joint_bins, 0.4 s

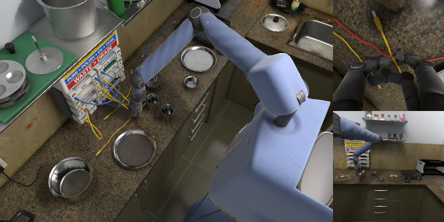R joints 89 29 -121 99 -54 -21 11, 805 -134 32, 28 -1 -96, -80 54 -25, 0, tips 0 -10 169, 15 27 179, -15 -25 119. Torso joints 858. Base. Camera 106 567 1502, 30 -47 -83, -84 -54 0

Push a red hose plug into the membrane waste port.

139 134 130 140 120 132 133 0 128 128 128 128 129 127 128 128 128 127 128 128 128
